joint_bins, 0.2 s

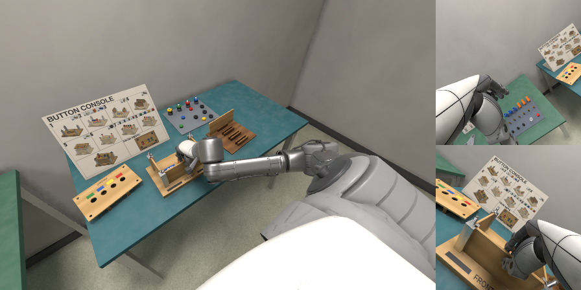R joints 18 52 -50 122 5 -62 64, 568 -230 900, 18 4 -98, 98 12 18, 2, tips 18 44 132, 24 63 135, 4 61 133, -11 43 71. L joints -13 88 69 123 102 -105 30, 367 531 1380, 0 0 -100, -100 0 0, 104, tips 9 10 133, 25 -112 135, 7 -113 135, -11 -113 131. Torso joints 815. Base. Head -38 47. Camera 116 -47 1513, 54 -42 -73, -62 -79 0

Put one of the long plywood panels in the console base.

129 128 128 128 128 127 128 11 127 124 129 128 131 129 128 130 129 128 128 128 128 128 128 128 128 128 128 255 128 128 128 128 128 128 128 128 128 128 128 128 128 128 128 128 128 128
